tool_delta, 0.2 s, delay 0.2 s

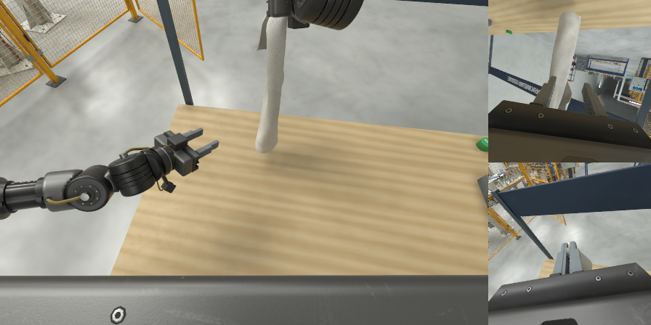R 83 247 558, -16 42 89, 98 0 18, 3. L -100 504 389, 63 33 70, -74 -1 67, 50. Base. Head 0 58. Camera 820, 0 85 53, 100 0 0

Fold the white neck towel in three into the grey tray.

R504503508491500503498 L489497506495492497500 B500500500
